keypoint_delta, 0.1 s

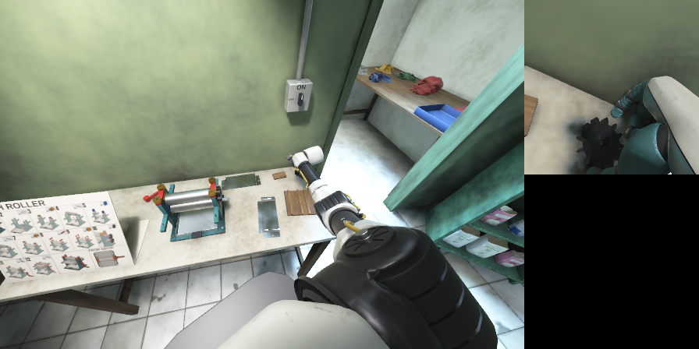R 209 695 675, 0 100 -1, 3 1 100, 41, tips 15 8 124, 15 86 125, 6 43 74, -10 41 66, -22 39 60. Base. Head -34 47. Camera 720, 0 73 68, 100 0 0

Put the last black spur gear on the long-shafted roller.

R500508500500500496501500505t500500500i500500500m500500500r500500500l500500499 B500500500 E501500
